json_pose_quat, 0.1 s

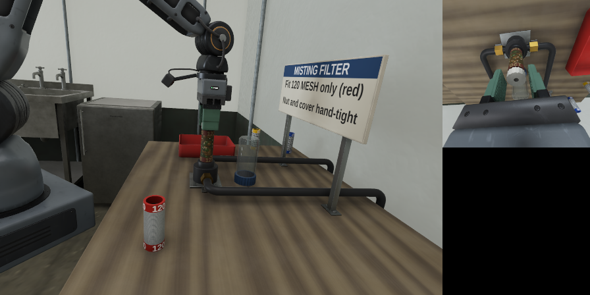R 406 -229 155, 0 0 -100, 73 68 0, 43. Base. Camera -89 -548 264, 84 47 -28, 51 -86 8
{"arm": {"position": [0.406, -0.229, 0.155], "rotation": [0.001, -0.401, -0.916, -0.001], "gripper": 0.043}, "base": [0.000, 0.000, 0.000]}

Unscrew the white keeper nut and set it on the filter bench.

{"arm": {"position": [0.406, -0.229, 0.157], "rotation": [0.001, -0.536, -0.844, -0.001]}}
